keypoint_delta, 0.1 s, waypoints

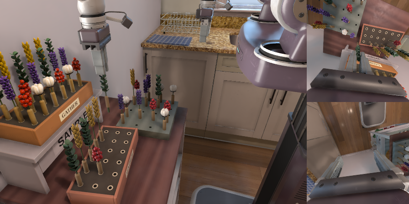R 231 263 971, 0 100 0, -32 0 -95, 94. L -157 251 581, 2 100 0, -14 0 -99, 14. Base. Camera 511, 0 54 84, 100 1 0

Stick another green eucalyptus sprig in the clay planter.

R500500500 L494536461497499502495500493 B500500500
